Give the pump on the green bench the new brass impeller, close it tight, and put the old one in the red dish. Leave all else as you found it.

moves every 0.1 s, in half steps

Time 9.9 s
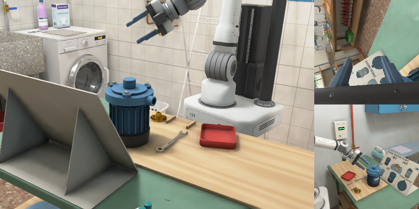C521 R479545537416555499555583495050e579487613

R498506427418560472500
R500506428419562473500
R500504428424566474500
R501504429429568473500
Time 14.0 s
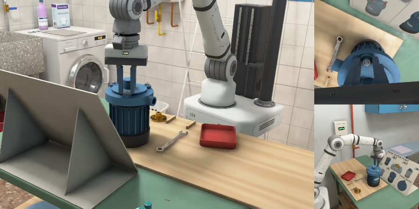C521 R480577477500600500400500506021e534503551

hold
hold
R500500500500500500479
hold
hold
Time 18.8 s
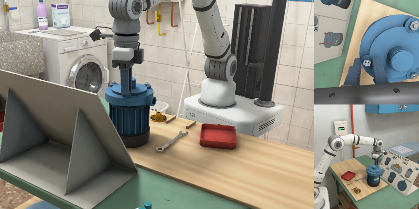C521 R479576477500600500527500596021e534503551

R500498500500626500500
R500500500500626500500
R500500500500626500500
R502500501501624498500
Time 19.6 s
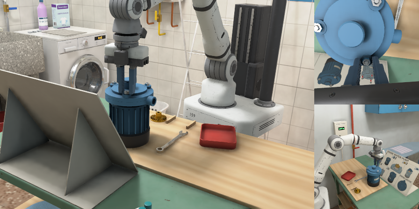C521 R480576477500600500590500456021e534503551

R500500500500624500500
R500500500500626500500
R500500500500626500500
R500500500500626500500
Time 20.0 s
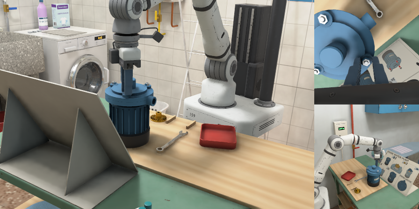C521 R479577477500600500524500403021e534503551

R500500500500624500500
R502500501500624500500
R502498501500624500500
R500498500500626500500
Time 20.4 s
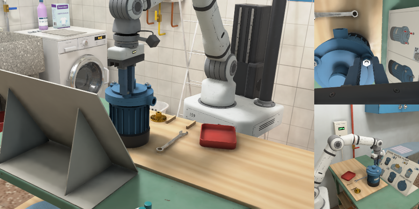C521 R480576477500600500441500419021e534503551

R500500500500626500500
R500500500500626500500
R500500500500624500500
R500498500500598500500
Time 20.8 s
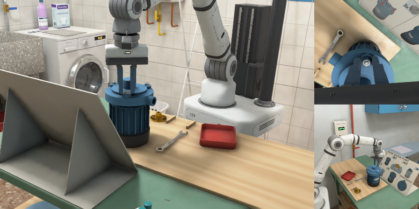C521 R480577477500600500400500492021e534503551

R500500500500552500500
R499500502500516500500
R500500500
hold
R500498500500500500479
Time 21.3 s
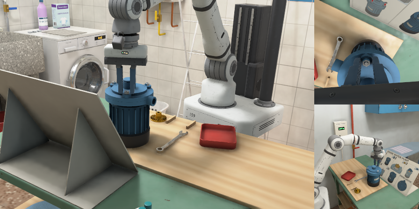C521 R479577477500600500400500506021e534503551

hold
hold
R502500501
hold
hold
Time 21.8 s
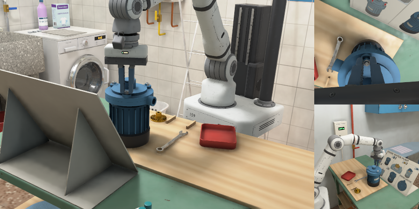C521 R480576477500600500400500506012e534503551

R500500500500492500500
R500500500500452500500
R500500500500406500500
R500500500500380500500
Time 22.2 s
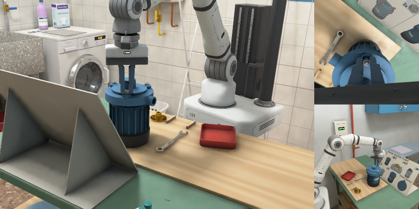C521 R480576477500600500403500474012e534503551

R500500500500376500500
R500500500500376500500
R500500500500374500500
R498500499498374499500
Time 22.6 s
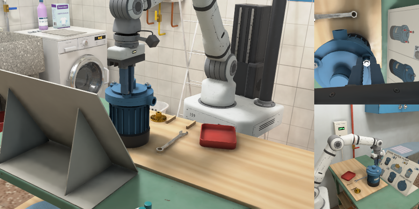C521 R480576477500600500457500410012e534503551

R498500499498374499500
R498500499500376500500
R498500499500376500500
R498500499500376500500
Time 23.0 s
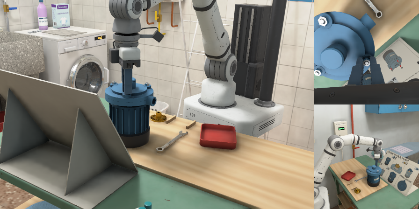C521 R480576477500600500542500409012e534503551

R498500499498374499500
R498500499497374501500
R498500499497374501500
R499500497499376502500
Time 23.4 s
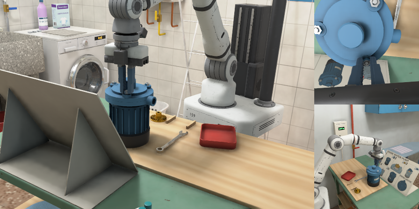C521 R480576478500600500597500474012e534503551

R499500497500376500500
R499500497500374500500
R501500498500374500500
R501500498498374499500
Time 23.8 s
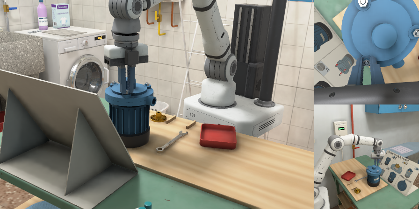C521 R480576477500600501582500557012e534503551

R501500498498376499500
R501500498498376499500
R501500498500374500500
R501500498500374500500
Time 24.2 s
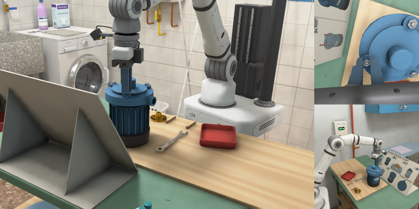C521 R479576477500600500520500598012e534503551

R501500498500382500500
R501500498498424499500
R500500500498468499500
hold
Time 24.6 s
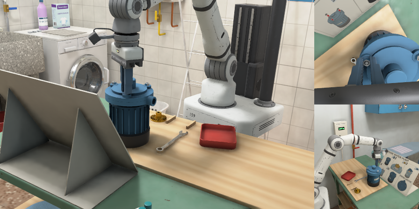C521 R479576477500600500455500589012e534503551

R500500500500500500500
hold
R500500500500500500510
R500500500500500500509
hold
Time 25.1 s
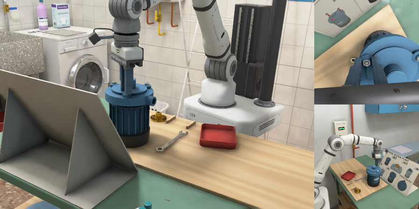C521 R479576477500600500455500589021e534503551

hold
R502500501500526500500
R502500501500574500500
R500500500500610500500
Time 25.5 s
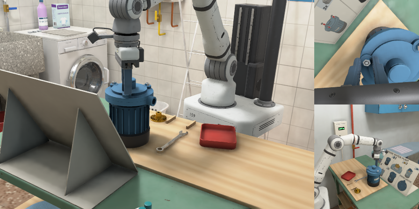C521 R480576477500600500485500599021e534503551

R500498500500622500500
R500500500500624500500
R500500500502626501500
R500500500503626499500
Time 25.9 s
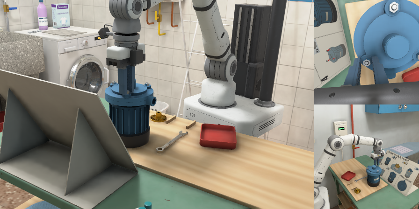C521 R479576477500600500566500575021e534503551

R500498500500626500500
R500498500500626500500
R502498501500624500500
R500500500500624500500
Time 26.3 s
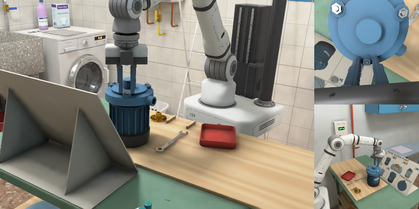C521 R480576477500600500600500498021e534503551

R500500500500624500500
R500500500500626500500
R500500500500626500500
R500500500500626500500
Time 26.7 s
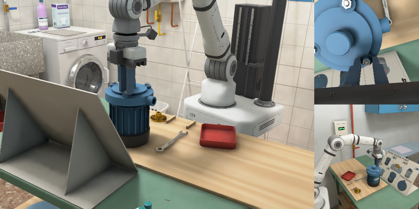C521 R479576477500600500563500422021e534503551

R502498501500624500500
R502500501500624500500
R500500500500624500500
R500500500500626500500
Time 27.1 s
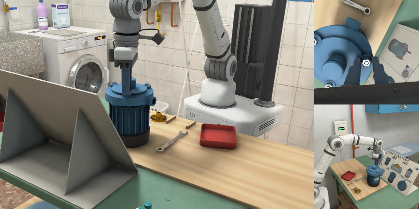C521 R480576477500600500492500400021e534503551

R500500500500626500500
R500500500500626500500
R500500500500624500500
R500498500500624500500
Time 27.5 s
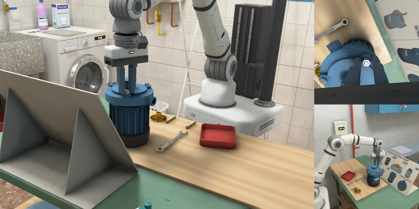C521 R480576477500600500413500451021e534503551

R500498500500626500500
R500500500500600500500
R500500500500552500500
R500500500500516500500
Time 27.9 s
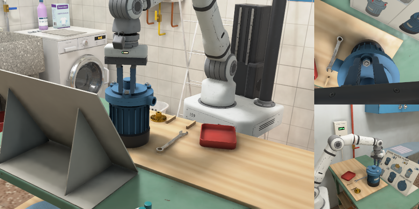C521 R479576477500600500400500505021e534503551

hold
hold
R502500501500498500479
hold
hold
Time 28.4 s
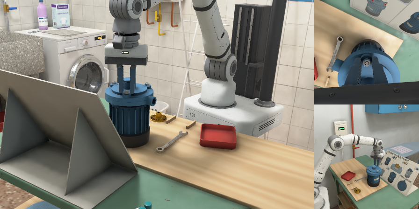C521 R480576477500600500400500505015e534503551

hold
hold
hold
R500500500500492500500
R500498500500452500500
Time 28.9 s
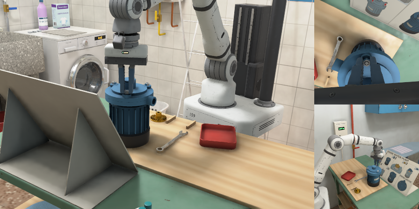C521 R480576477500600500400500504012e534503551

R500498500500408500500
R500498500500382500500
R500498500500376500500
R500498500500374500500
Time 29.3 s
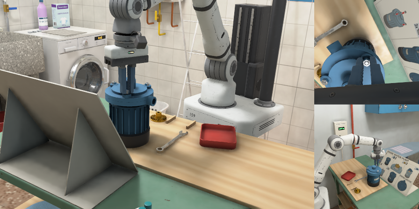C521 R480576477500600500423500436012e534503551

R500498500498374499500
R500498500498374499500
R498498499500376500500
R498498499500376500500
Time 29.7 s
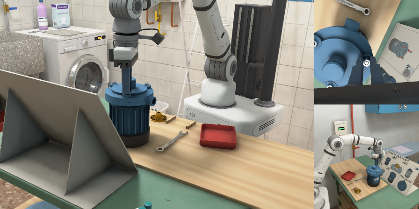C521 R480576477500600500499500400012e534503551

R498498499500374500500
R498498499498374499500
R498498499497374501500
R498498499497376501500
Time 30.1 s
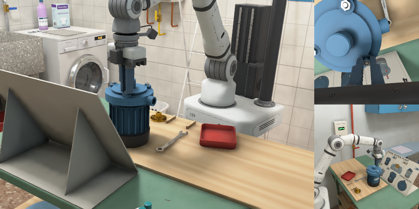C521 R480576477501600500576500436012e534503551

R498498499499376502500
R499498497500376500500
R499498497500374500500
R501498498498374499500
